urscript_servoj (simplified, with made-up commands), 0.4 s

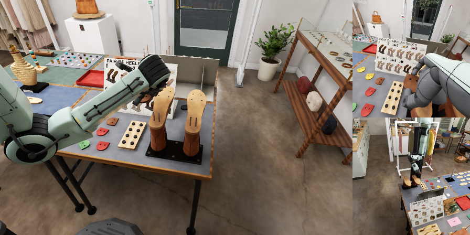R joints 46 0 115 44 -98 -22, 458 -141 282, 2 47 -88, 100 -4 1, 31, tips 22 22 132, 21 90 134, 8 54 76, -13 51 68. Torso joints 840. Base. Camera -103 -450 714, 73 21 -65, 29 -96 1
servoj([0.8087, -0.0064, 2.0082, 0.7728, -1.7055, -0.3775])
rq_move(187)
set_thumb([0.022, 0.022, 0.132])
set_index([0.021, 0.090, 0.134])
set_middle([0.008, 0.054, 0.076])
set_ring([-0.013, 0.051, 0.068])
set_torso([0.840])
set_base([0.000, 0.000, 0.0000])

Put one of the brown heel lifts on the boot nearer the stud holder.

servoj([0.9586, 0.0950, 1.8102, 0.8371, -1.8239, -0.5917])
rq_move(219)
set_thumb([0.023, 0.030, 0.130])
set_index([0.022, 0.083, 0.132])
set_ring([-0.013, 0.051, 0.069])
